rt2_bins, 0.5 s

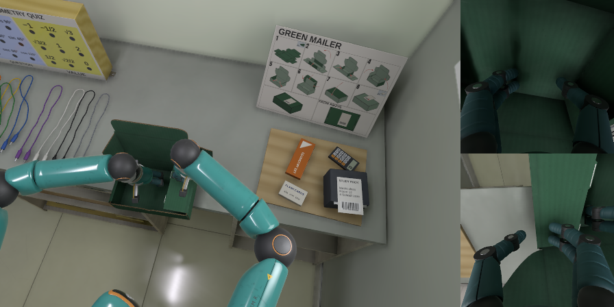R 541 -66 931, 10 2 -99, -6 100 2, 36, tips 0 -27 145, 12 27 147, -12 25 146. L 519 94 861, 19 1 -98, -23 97 -4, 60, tips 0 39 145, 12 -38 147, -12 -37 147. Base. Camera 229 -231 1855, 41 7 -91, 23 -97 3

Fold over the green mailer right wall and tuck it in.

0 123 132 111 114 131 127 178 128 128 128 128 127 128 128 128 128 128 128 128 128 128 128 120 128 128 128 128 128 128 128 128 128 128 128 128
